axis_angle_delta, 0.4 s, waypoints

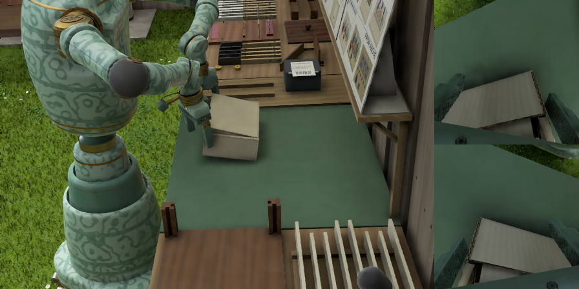R 374 -226 870, 10 9 -99, -54 84 2, 101. L 381 -60 868, 11 -8 -99, 57 82 0, 101. Base. Camera 556 -1766 1759, -8 86 -51, 100 5 -7

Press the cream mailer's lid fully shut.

right position: 0.1 0.6 0.8; rotation: 0.39 0.72 0.58 3.6; gripper: 10.0
left position: 0.0 -0.7 0.9; rotation: -0.40 0.72 -0.56 3.6; gripper: 10.0
base: 0.0 0.0 0.0
